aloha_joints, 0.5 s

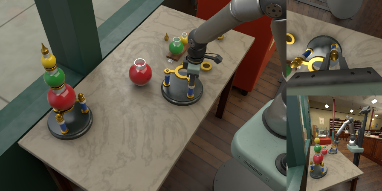R joints -42 21 -30 128 18 35 143, 416 100 137, 0 0 -100, -58 82 0, 24. Torso joints 438. Base. Camera -106 814 1085, 49 -41 -77, -67 -74 -3
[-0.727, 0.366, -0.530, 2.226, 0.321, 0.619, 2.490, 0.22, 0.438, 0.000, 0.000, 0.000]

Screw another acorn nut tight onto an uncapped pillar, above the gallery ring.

[-0.725, 0.368, -0.529, 2.226, 0.323, 0.617, 2.488, 0.34, 0.438, 0.000, 0.000, 0.000]
